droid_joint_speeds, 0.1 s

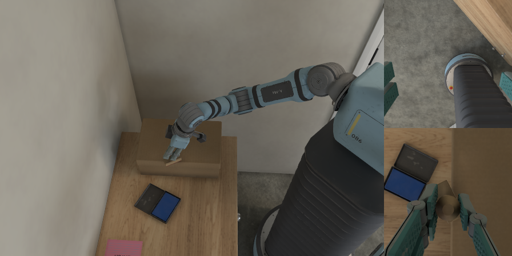R joints 27 43 93 29 -106 41, 435 -479 209, 23 -24 -94, -70 -71 1, 25. L joints 70 0 46 0 -115 0, 552 211 273, 0 0 -100, 0 -100 0, 120. Torso joints 485. Camera 810 97 1307, -37 -45 -82, -75 66 -2

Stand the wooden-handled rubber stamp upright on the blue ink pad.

[0.30, -0.42, -0.35, -0.32, 0.14, -0.81, 1.00, 0.00, 0.00, -0.01, 0.00, 0.00, 0.00, 0.00, 0.000]
